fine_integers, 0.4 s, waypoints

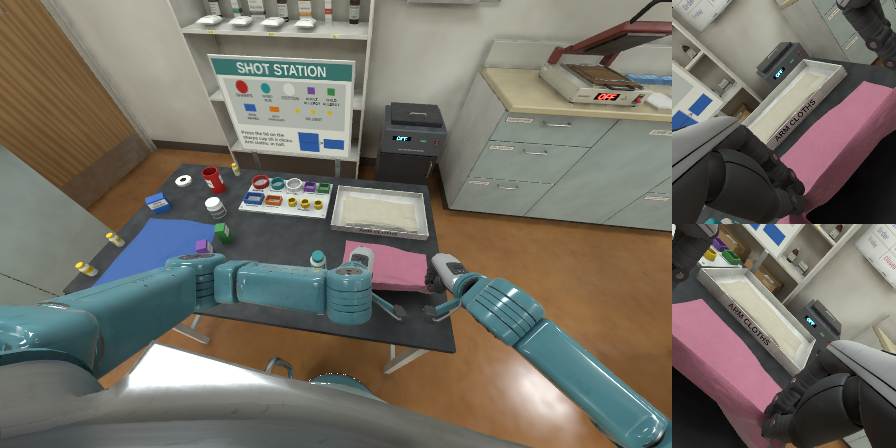R 395 -155 103, 9 1 -100, 98 16 9, 0, tips 15 37 126, 21 50 126, 5 50 127. L 376 11 100, 9 0 -100, -100 0 -9, 0, tips 14 -38 125, 22 -49 125, 6 -49 125. Base. Camera 126 17 608, 61 14 -78, 22 -98 0
39472,-15495,10332,19990,23410,1045,0,1511,3705,12558,2101,5007,12557,478,5006,12705,37568,1103,9957,-21787,21729,-972,0,1400,-3833,12546,2201,-4910,12531,570,-4855,12468,0,0,0

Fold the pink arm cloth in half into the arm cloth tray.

35836,-15806,7134,20138,23583,587,26,2006,7641,10533,1850,2557,11273,504,3422,11791,33911,744,6746,-21904,22022,-536,0,1957,-7699,10579,1779,-2437,11196,507,-3881,11886,-5,6,0
